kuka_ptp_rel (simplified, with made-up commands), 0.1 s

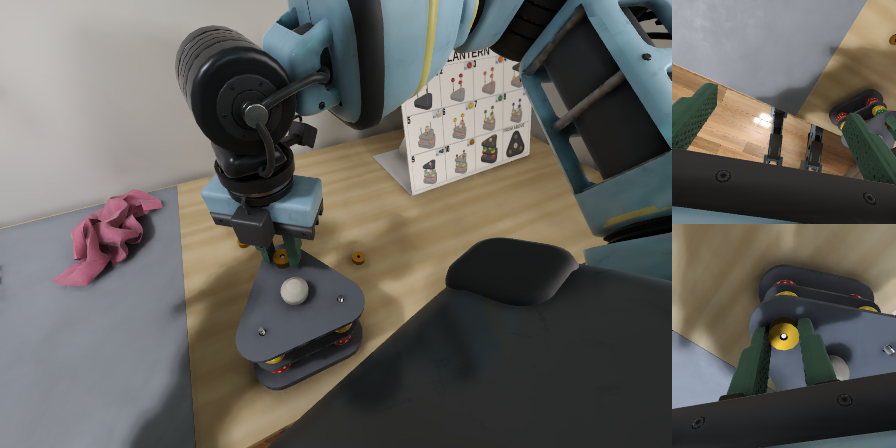R joints 152 33 -105 121 -69 80 133, 406 -113 148, 0 0 -100, -76 -65 0, 25. L joints 161 28 -91 73 -61 115 -129, 515 186 388, 0 0 -100, 0 -100 0, 110. Torso joints 313. Base. Head -38 48. Camera 205 -48 432, 53 -41 -75, -61 -79 0

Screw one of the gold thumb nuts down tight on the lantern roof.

R: GRIP(39.4)
L: PTP_REL {A1 0.01, A2 0.04, A3 0.01, A4 0.05, A5 0.01, A6 0.00, A7 0.01}
